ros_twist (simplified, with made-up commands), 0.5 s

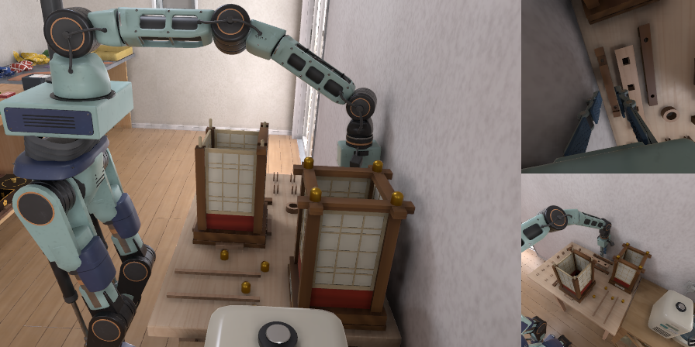R 725 -54 83, 8 0 -100, -100 0 -8, 32. Base. Camera 473 -1001 601, 0 91 -41, 100 2 4

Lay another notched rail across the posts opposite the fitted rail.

twist: {linear: {x: -0.001, y: 0.001, z: -0.042}, angular: {x: 0.00, y: 0.00, z: 0.00}}
gripper: {position: 0.032}
cmd_vel: {linear: {x: 0.000, y: 0.000}, angular: {z: 0.000}}
